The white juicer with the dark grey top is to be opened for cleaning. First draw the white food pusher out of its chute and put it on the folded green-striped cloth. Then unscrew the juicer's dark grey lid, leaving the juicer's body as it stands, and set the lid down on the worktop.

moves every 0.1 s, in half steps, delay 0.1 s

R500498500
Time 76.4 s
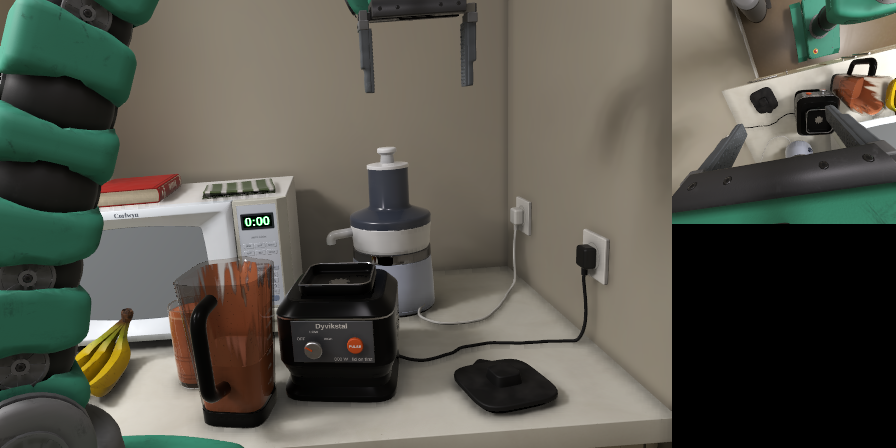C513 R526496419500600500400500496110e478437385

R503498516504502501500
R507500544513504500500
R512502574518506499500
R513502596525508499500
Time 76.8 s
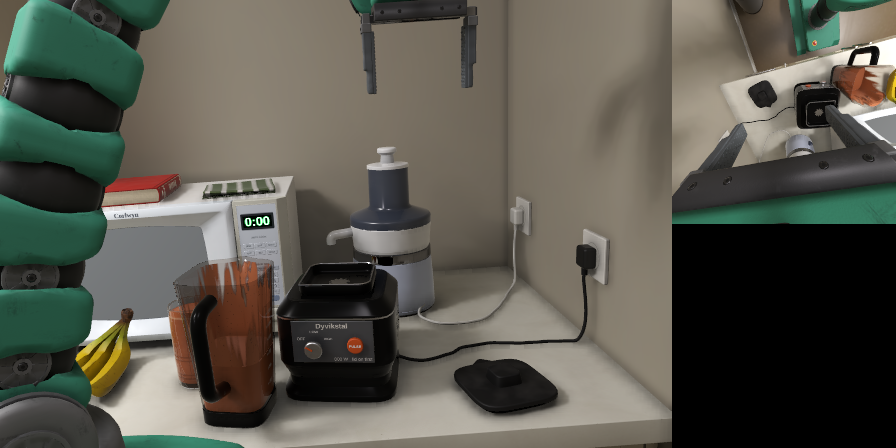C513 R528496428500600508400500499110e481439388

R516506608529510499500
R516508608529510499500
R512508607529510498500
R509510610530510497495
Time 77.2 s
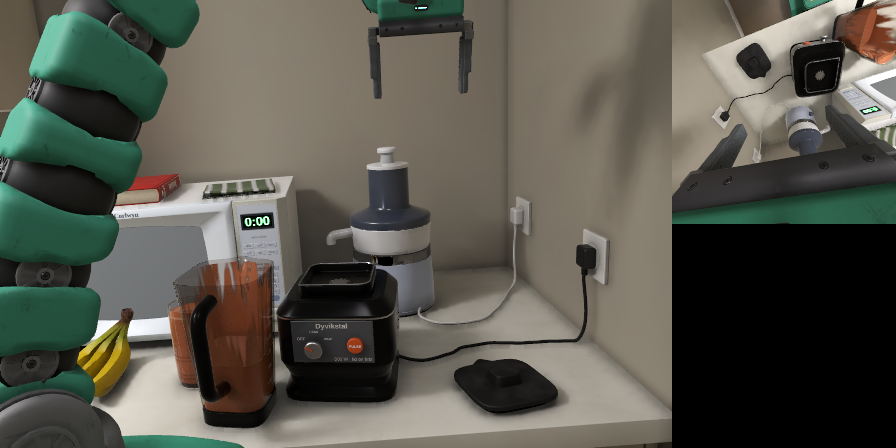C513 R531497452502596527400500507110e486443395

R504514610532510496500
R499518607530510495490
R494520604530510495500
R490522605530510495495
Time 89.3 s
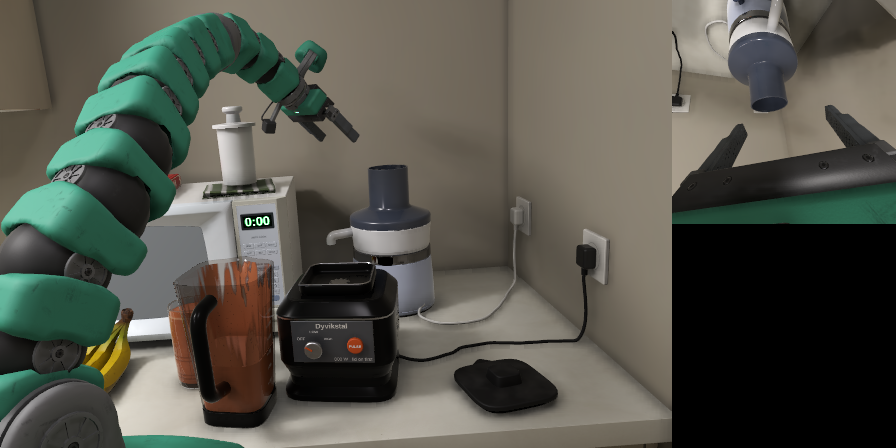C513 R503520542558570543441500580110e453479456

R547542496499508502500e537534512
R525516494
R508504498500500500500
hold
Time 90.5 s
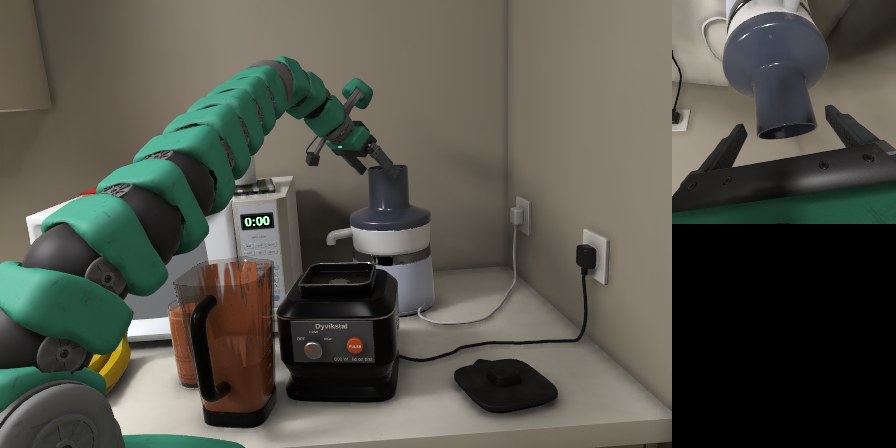C513 R520539548557573538445500583110e467498465

R519522513
R518518511
R517516509500500500500
R507508504
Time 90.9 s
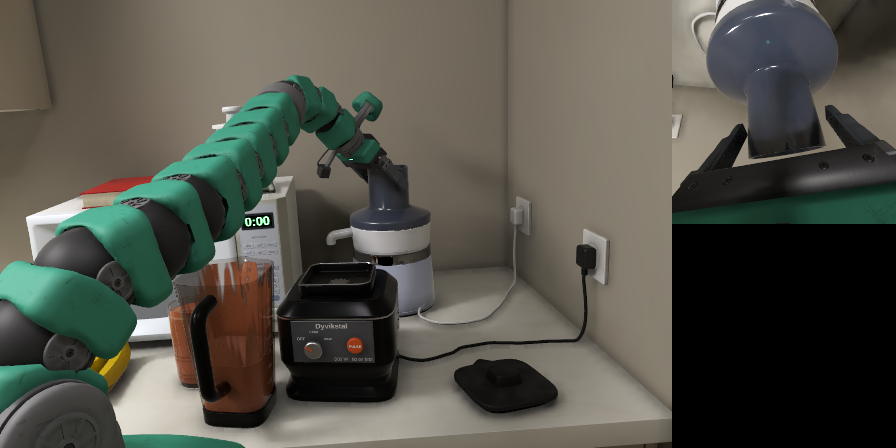C513 R525546551557573538445500583110e470509469

hold
hold
R499496498502500499460
R502498499500500500460
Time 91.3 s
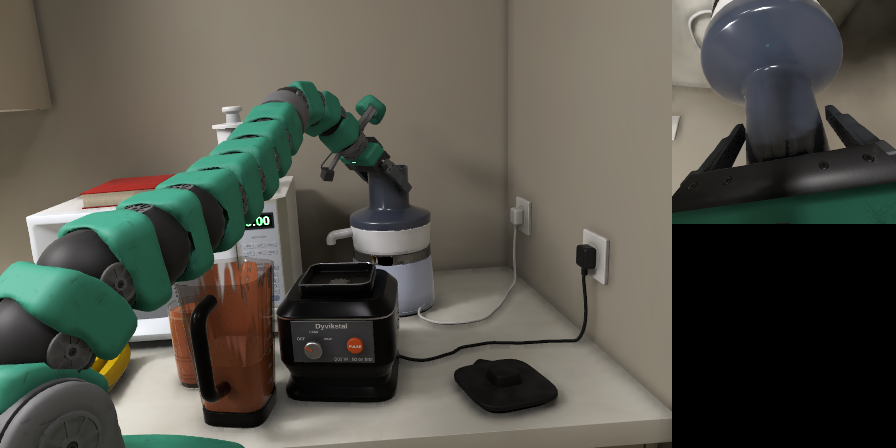C513 R526547552557573538444500583110e471512470

R501496498500500500460
R498498501500500500460
R500496500500500500490
R500496500500500500490
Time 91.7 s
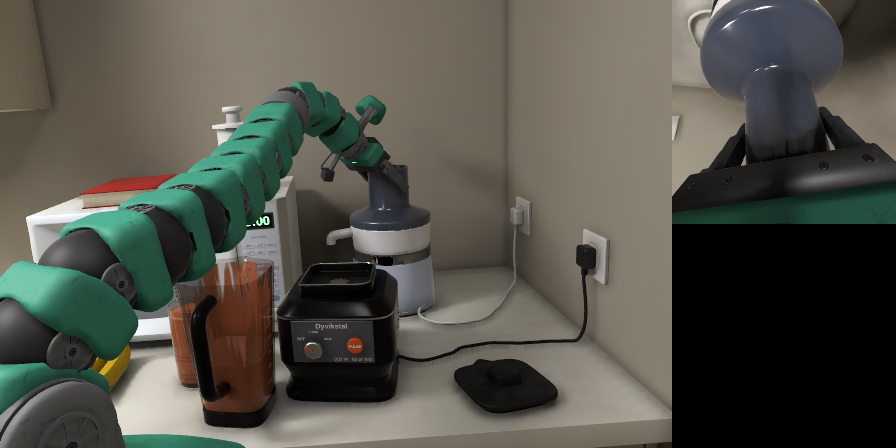C513 R526547552557573538444500583091e471513471

R500496500500500500490
hold
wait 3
R500496500500496500500
R498496501500488500500
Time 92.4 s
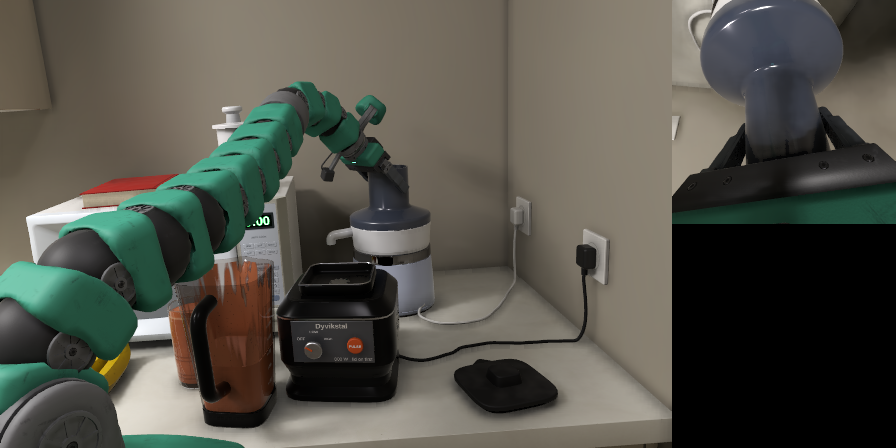C513 R526547552557573538444500583091e471512470

R499496502500478500500
R497496503501470502500
R497496503501466502500
R497496503501464502500
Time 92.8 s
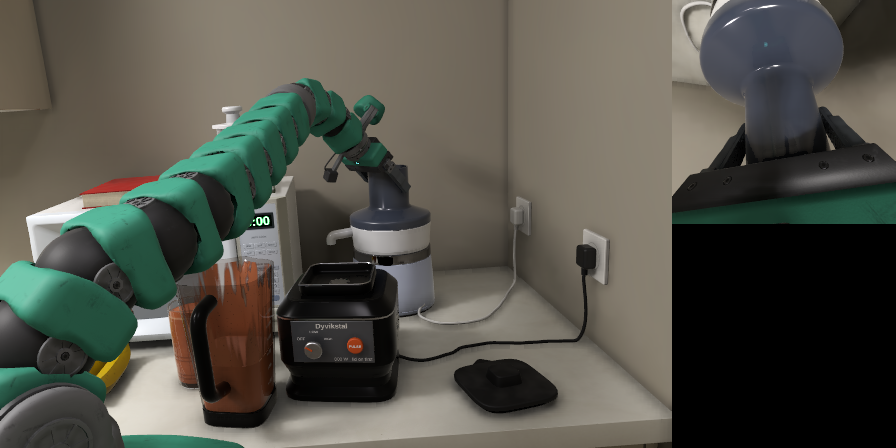C513 R526547552551573546432500574091e476503463

R495496504501466502500
R494496502501466502500
R494494502501466502500
R494494502501466504500
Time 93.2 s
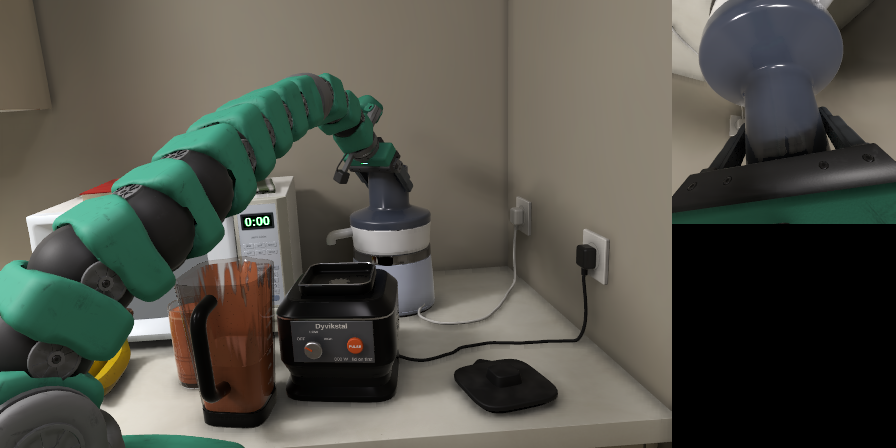C513 R525547552537572558416500554091e482499456

R494494502501468504500
R494494502501468504500e550528480
R494494502501468504500
R495494504503468503500
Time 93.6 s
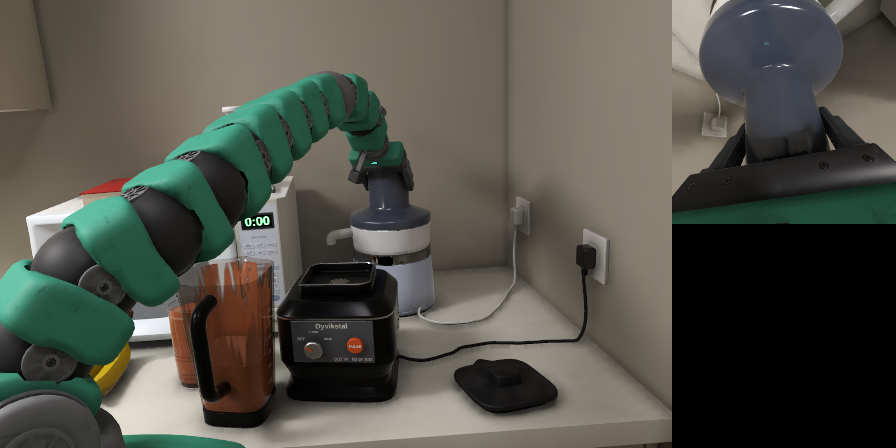C513 R525547553521573565405500531091e492503452

R493494504503468503500
R493494504503470503500
R495498504503474503500
R500498500502480501500
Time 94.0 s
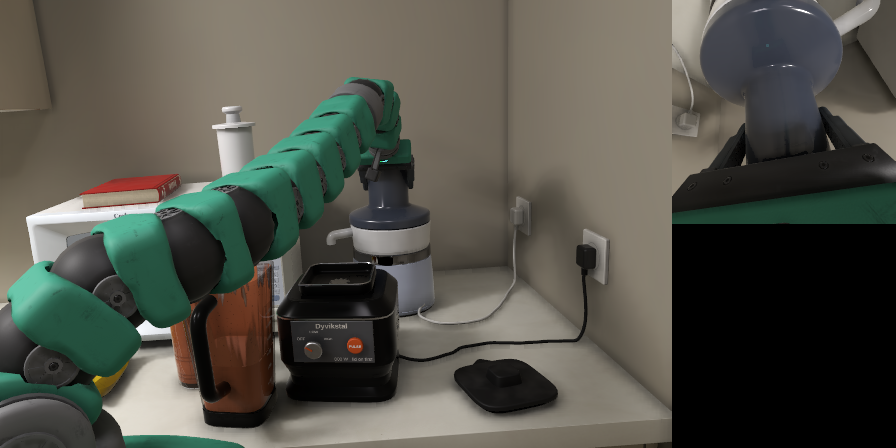C513 R523547553506573568401499511091e500513453

R503496497500488500500
R501488498
R499484498
R499484498
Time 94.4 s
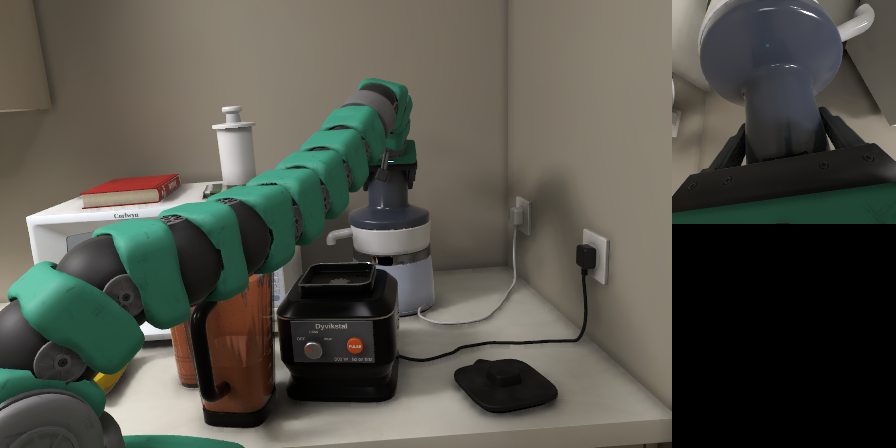C513 R524546553499573569400498500091e502515454

R499486498
R501484498
R501484498
R499486498502500499500
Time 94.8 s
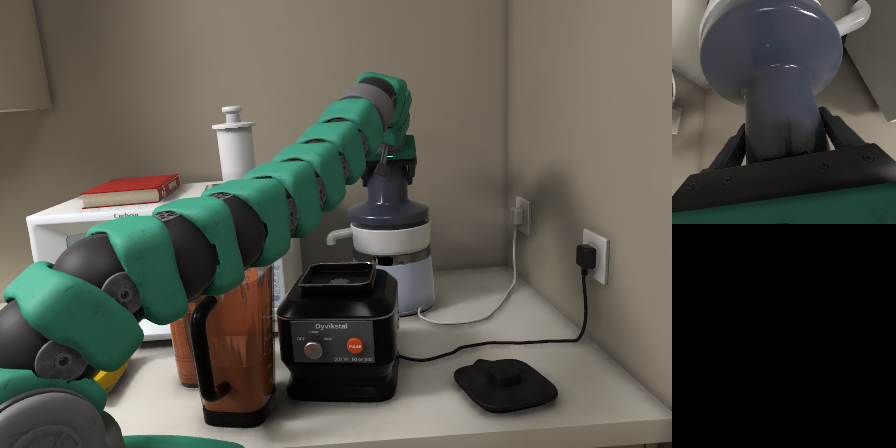C513 R523543553499573569400498501091e501512455

R499486498
R501484496
R499484498
R499484498
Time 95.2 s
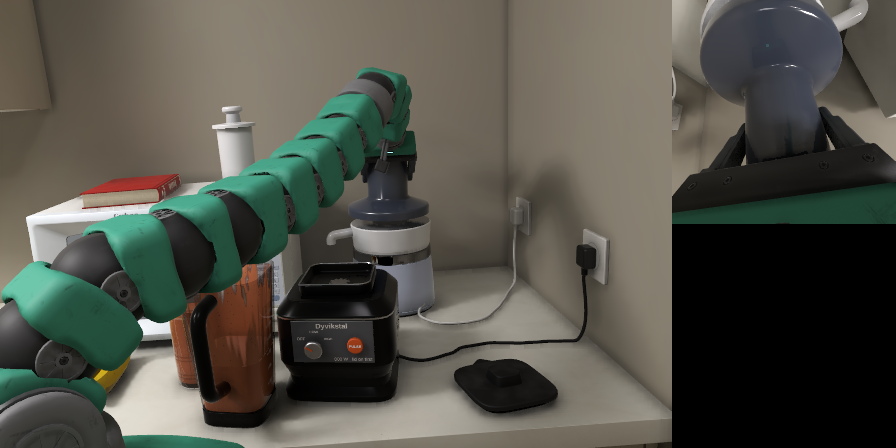C513 R523541553499572569400498500091e501511455

R501486498
hold
hold
hold
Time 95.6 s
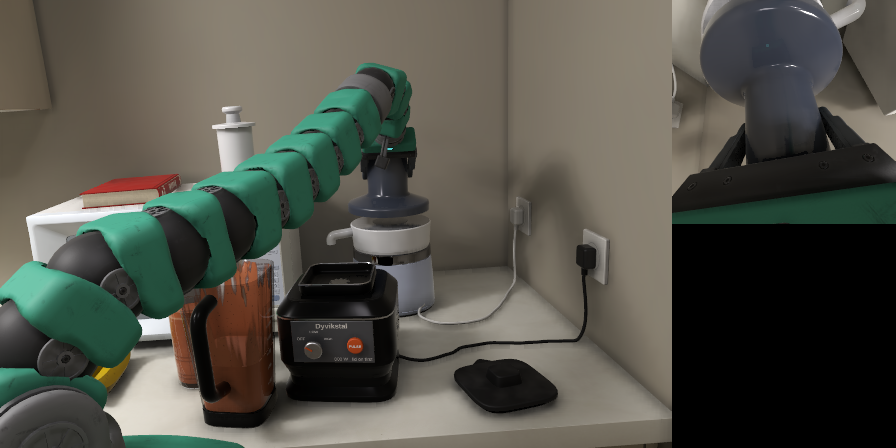C513 R523540553499572569400498500091e500510455

hold
R499494498
hold
R499492498
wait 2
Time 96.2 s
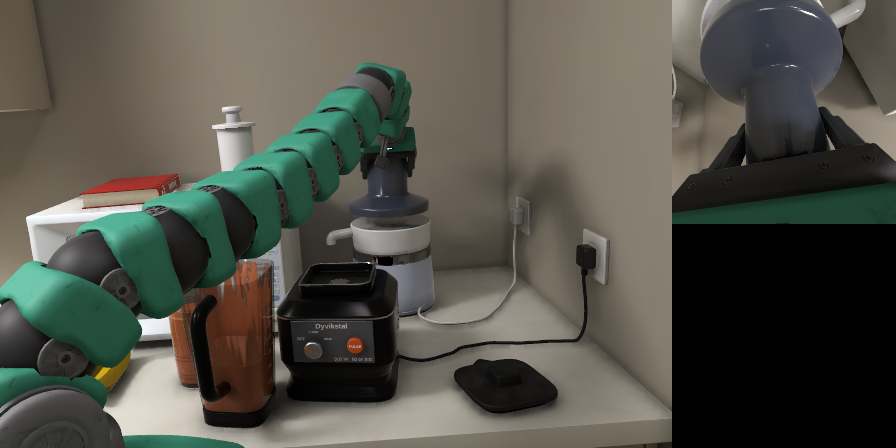C513 R523540553499572569400498500091e500510455

hold
R528494487501510502500
R557492474501520502500e513470473
R583490462502528501500e514452464
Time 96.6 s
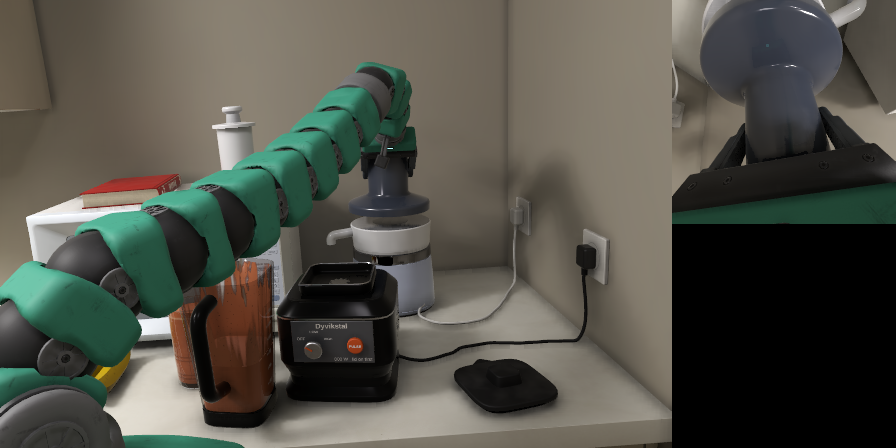C513 R527540552502572569400497506091e501507453

R591492455502534499500e511454467
R599492453502538499500e510466472
R600494451502538499500
R602496450504538499500
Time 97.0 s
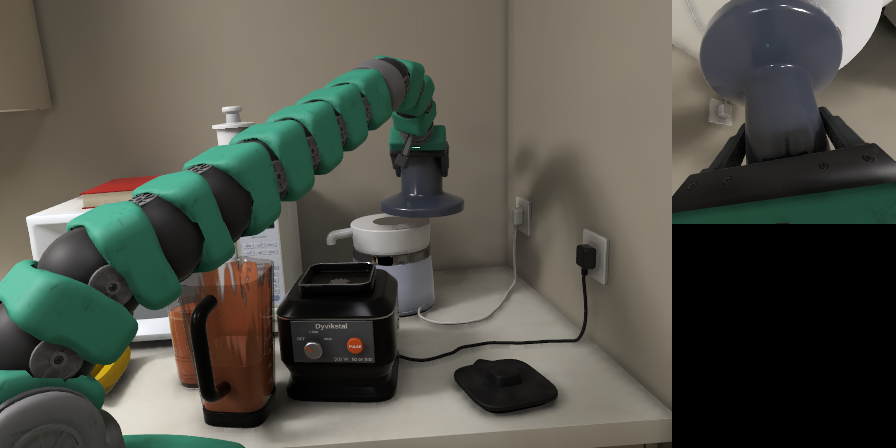C513 R548539543520571568405497531091e505500447

R599504449502538499500
R590516445502536499500
R587534442504536499500
R569552439502532499500
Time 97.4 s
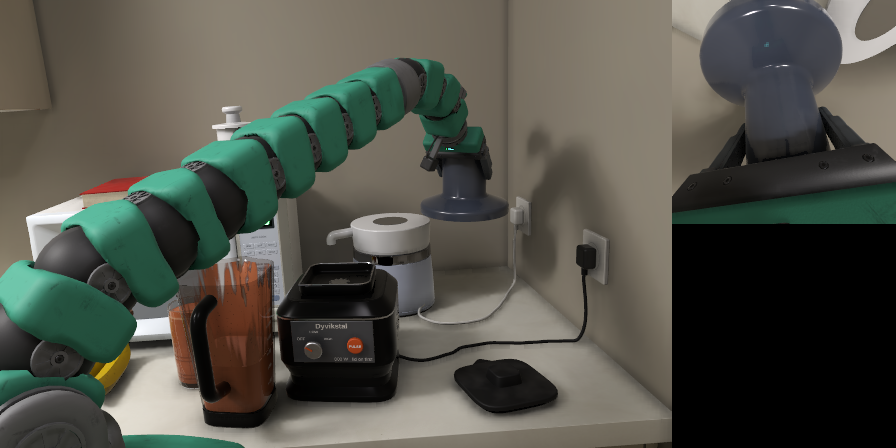C513 R570542532537570561417495556091e508500443

R553568442500526500500
R536584447500522500500
R524592449500518500500
R518590450500516500500
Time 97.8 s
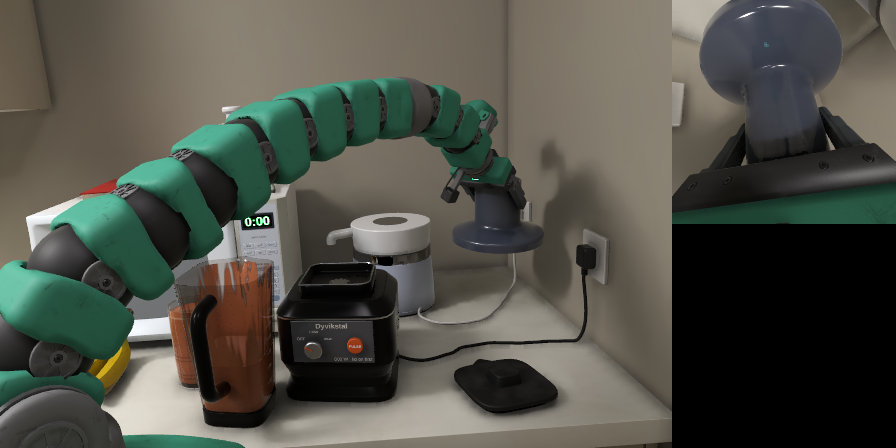C513 R581559521549568554429494571091e509502440

R520586454500514500500
R515574468498510501500
R514556483
R512546492500502500500
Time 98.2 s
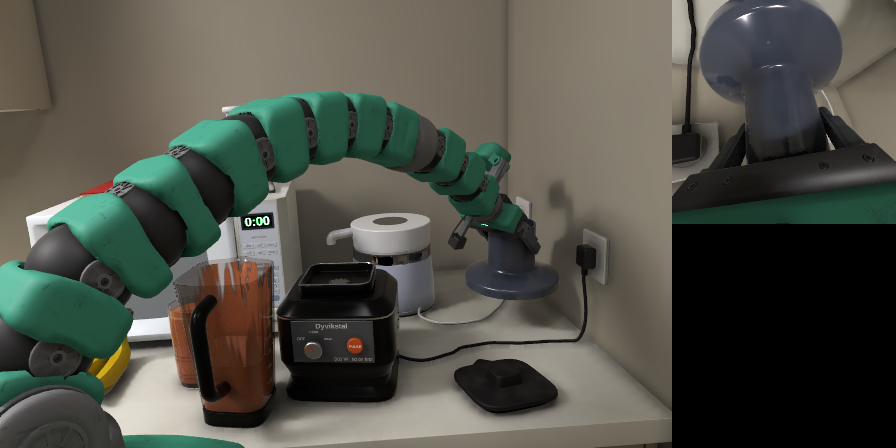C513 R585576513553568550436494576091e511508439

R513540494
R508522498
R501504498
hold
